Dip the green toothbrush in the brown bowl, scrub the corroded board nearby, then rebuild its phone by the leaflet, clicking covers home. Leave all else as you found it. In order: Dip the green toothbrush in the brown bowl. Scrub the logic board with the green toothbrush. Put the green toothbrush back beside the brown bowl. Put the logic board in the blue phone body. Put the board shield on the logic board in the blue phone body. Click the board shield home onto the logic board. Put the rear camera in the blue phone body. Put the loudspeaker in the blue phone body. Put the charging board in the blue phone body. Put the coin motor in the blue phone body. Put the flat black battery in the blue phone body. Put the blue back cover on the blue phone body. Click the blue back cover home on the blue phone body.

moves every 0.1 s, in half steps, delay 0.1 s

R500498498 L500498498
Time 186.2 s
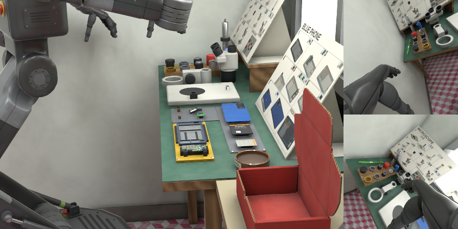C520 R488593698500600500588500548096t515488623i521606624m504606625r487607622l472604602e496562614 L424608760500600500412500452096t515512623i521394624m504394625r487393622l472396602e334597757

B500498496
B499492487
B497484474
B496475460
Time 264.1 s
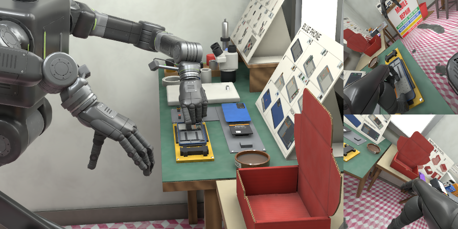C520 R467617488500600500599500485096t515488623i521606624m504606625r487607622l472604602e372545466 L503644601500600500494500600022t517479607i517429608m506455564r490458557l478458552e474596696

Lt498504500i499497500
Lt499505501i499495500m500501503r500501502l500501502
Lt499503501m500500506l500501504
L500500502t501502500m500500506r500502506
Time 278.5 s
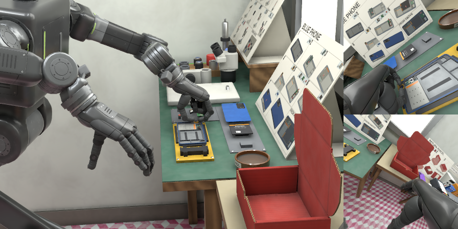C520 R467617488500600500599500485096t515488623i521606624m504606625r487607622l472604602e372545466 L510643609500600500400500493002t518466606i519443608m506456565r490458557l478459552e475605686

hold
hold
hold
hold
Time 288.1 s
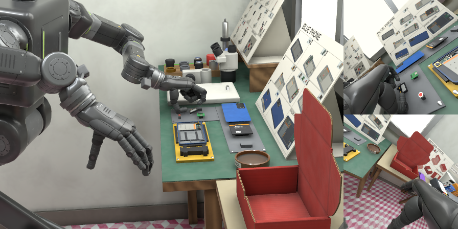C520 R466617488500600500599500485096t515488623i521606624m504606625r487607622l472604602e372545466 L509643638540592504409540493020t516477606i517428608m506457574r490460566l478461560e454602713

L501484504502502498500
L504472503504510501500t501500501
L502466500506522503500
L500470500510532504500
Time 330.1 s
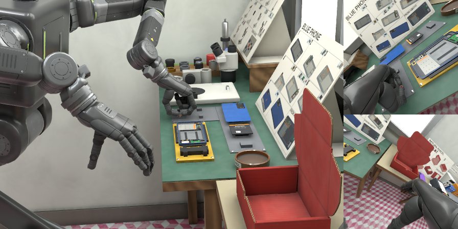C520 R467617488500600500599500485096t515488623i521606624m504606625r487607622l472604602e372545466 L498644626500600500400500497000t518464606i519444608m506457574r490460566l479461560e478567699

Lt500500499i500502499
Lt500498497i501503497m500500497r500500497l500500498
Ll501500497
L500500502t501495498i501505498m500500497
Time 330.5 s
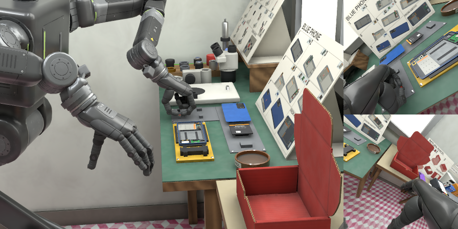C520 R467617488500600500599500485096t515488623i521606624m504606625r487607622l472604602e372545466 L498644626500600500400500497000t517465606i519445608m506457573r490460565l479461559e478567699

Lt500497499i500504499m500500497r500500497l501500497
Li500503499m500500497
Lr499499498l500499499
Ll500499499
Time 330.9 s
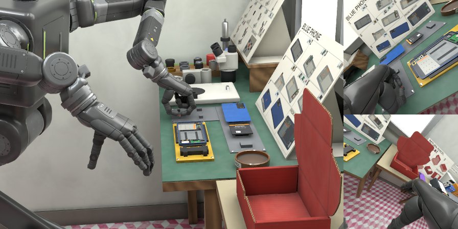C520 R467617488500600500599500485096t515488623i521606624m504606625r487607622l472604602e372545466 L498644626500600500400500497000t517465606i519445608m506457569r491460561l479461555e478567699

hold
hold
hold
hold
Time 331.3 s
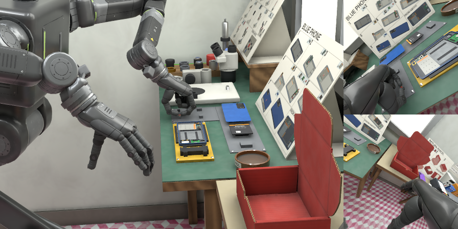C520 R467617488500600500599500485096t515488623i521606624m504606625r487607622l472604602e372545466 L498644626500600500400500497000t517465606i519445608m506457568r490459560l479460555e478567699

hold
hold
hold
hold
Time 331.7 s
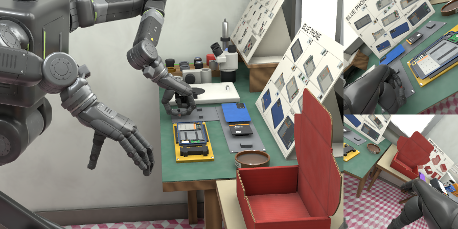C520 R467617488500600500599500485096t515488623i521606624m504606625r487607622l472604602e372545466 L498644626500600500400500497000t517465606i519445608m506457568r490459560l479460555e478567699

L500490502
L500480498
L505464479e511476480
L513460456e525474455
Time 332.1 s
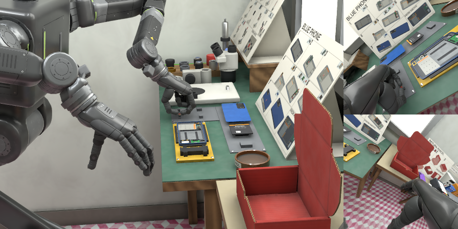C520 R467617488500600500599500485096t515488623i521606624m504606625r487607622l472604602e372545466 L498643626500600500400500497000t517465606i519445608m506457568r490459560l479460555e478566699

L522466427e540480425
L527482409e546492404
L529492397e545500394
L529498395e539504395
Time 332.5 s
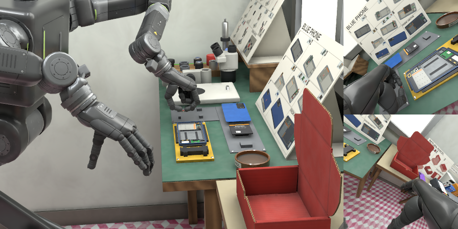C520 R467617488500600500599500485096t515488623i521606624m504606625r487607622l472604602e372545466 L502637613500600500400500497000t517465606i519445608m506457568r490459560l479460555e485562687

L529498395500500500500e531508396
L529498397e522508398
L529502397e516512399
L528508401e511516407
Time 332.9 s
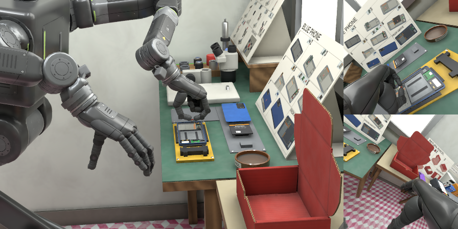C520 R467617488500600500599500485096t515488623i521606624m504606625r487607622l472604602e372545466 L508637593500600501400500497000t517465606i519445608m506457568r490459560l479460555e491563667

L523520421e505522420
L515528444t501496499i501503498
L506526473t501497499
L501516492
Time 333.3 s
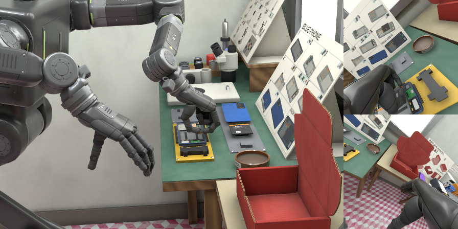C520 R467617488500600500599500485096t515488623i521606624m504606625r487607622l472604602e372545466 L512640577499600501400499497000t517465606i519445608m506457568r490459560l479460555e493567651

hold
Li500503499
L500498502
hold
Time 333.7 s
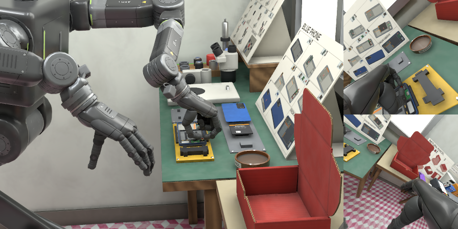C520 R467617488500600500599500485096t515488623i521606624m504606625r487607622l472604602e372545466 L513643575500600500400500497000t518465607i519445608m506457568r490459560l479460555e493569650

hold
hold
hold
L500500502
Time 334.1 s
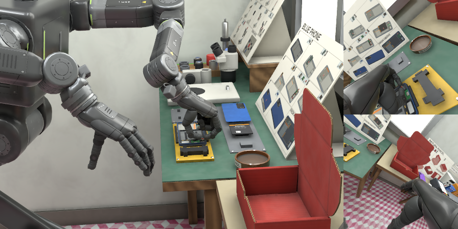C520 R467617488500600500599500485096t515488623i521606624m504606625r487607622l472604602e372545466 L513643575500600500400500497000t518465607i519445609m506457568r490459560l479460555e493569650

hold
L500502502
hold
hold
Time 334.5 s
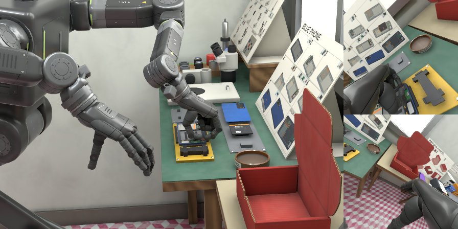C520 R467617488500600500599500485096t515488623i521606624m504606625r487607622l472604602e372545466 L513643575500600500400500497000t518465607i519445609m506457568r490459560l479460555e493569650

hold
hold
hold
hold
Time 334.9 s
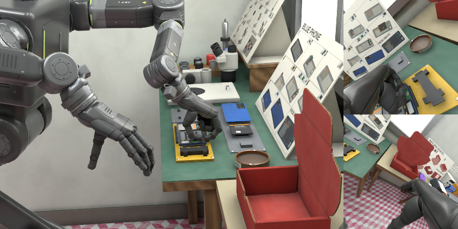C520 R467617488500600500599500485096t515488623i521606624m504606625r487607622l472604602e372545466 L513643575500600500400500497000t518465607i519445609m506457568r490459560l479460555e493569650

L497498504
hold
hold
hold
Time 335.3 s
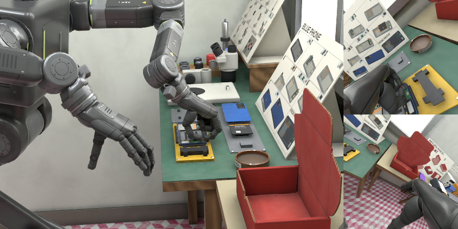C520 R467617488500600500599500485096t515488623i521606624m504606625r487607622l472604602e372545466 L513643575500600500400500497000t518465607i519446609m506457568r490459560l479460555e493569650

hold
hold
hold
Lt500499499i500502499
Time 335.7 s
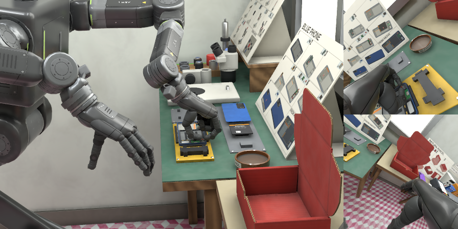C520 R467617488500600500599500485096t515488623i521606624m504606625r487607622l472604602e372545466 L513643575500600500400500497000t518465607i519446609m506457568r490459560l479460555e493569650

Lt500501500i500501500
Li500499500
Lt500502500i500498500
Lt500503500i499496500
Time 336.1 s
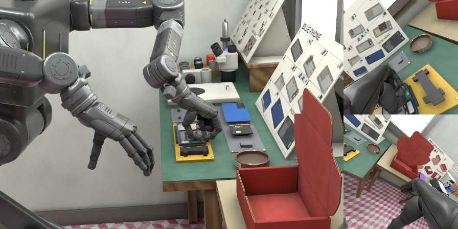C520 R467617488500600500599500485096t515488623i521606624m504606625r487607622l472604602e372545466 L513643575500600500400500497000t518466607i519446609m506457568r490459560l479460555e493569650

Lt500503500i499496500
Li499496500
Lt500499500i500498500
Lt500499500
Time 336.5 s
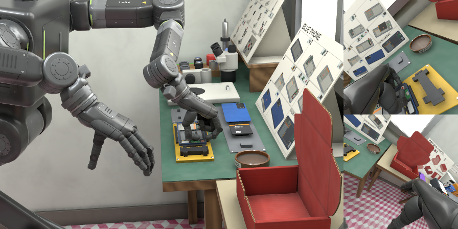C520 R467617488500600500599500485096t515488623i521606624m504606625r487607622l472604602e372545466 L513643575500600500400500497005t518469606i518441608m506457568r490459560l479460555e493569650

Li500498500m500500502r500500502l500500502
Lm500500504r500500504
Lm500500505r500500504
Lm500500504r500500502l500500502
